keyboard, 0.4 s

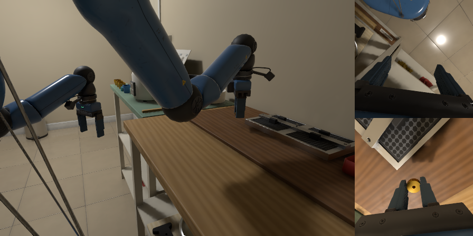R 221 223 717, 6 100 7, -12 8 -99, 29. L -347 331 800, 0 100 0, -85 0 52, 94. Base. Camera 1150, 0 32 95, 100 -1 0

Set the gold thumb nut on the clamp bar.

R> d69 r20 s27 k2 q9 x11
